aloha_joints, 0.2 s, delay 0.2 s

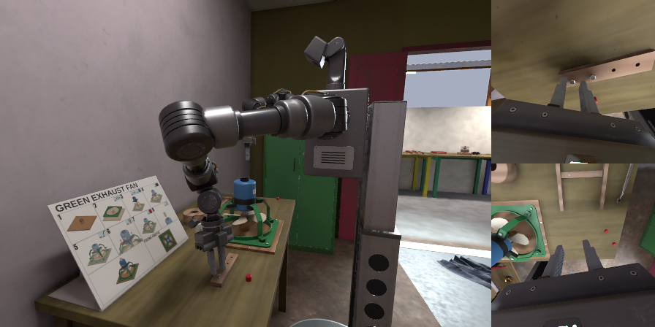R joints 122 39 -122 112 -71 19 -37, 495 -300 302, 0 0 -100, 27 -96 0, 36. L joints 85 48 -125 117 -64 -13 -49, 356 357 43, -15 7 -99, -43 -90 0, 24. Torso joints 789. Base. Camera 51 950 459, 34 -93 -14, -94 -34 0
[1.486, 0.833, -2.176, 2.033, -1.110, -0.229, -0.859, 0.22, 2.125, 0.676, -2.126, 1.948, -1.241, 0.324, -0.638, 0.33, 0.789, 0.000, 0.000, 0.000]

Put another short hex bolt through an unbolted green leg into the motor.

[1.456, 0.829, -2.178, 2.010, -1.090, -0.246, -0.878, 0.22, 2.125, 0.676, -2.126, 1.947, -1.241, 0.324, -0.639, 0.33, 0.789, 0.000, 0.000, 0.000]
